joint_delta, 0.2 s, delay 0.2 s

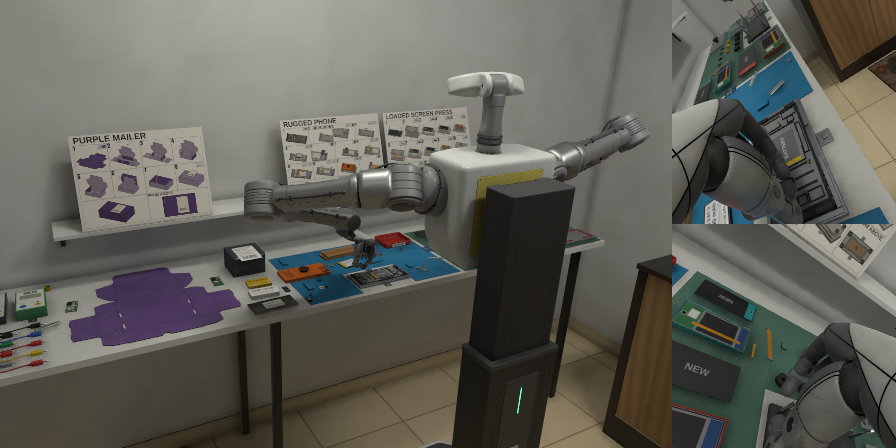R joints 22 105 -63 137 19 -45 98, 457 -459 155, 0 0 -100, 97 -24 0, 10, tips 17 32 122, 18 69 124, 7 47 80, -10 44 71. L joints 57 64 -87 129 62 -34 -1, 464 125 65, 0 0 -100, -12 99 0, 0, tips 18 -41 123, 19 -61 125, 7 -47 70, -11 -45 62. Torso joints 819. Base. Camera -1085 1026 896, 83 -43 -35, -45 -89 2

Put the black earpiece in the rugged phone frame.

R500500500500501500499499t500500500i500500500m500500500r499499500 L486495500497480502506500t501494498i501505497m500500501r500500500 B500500500
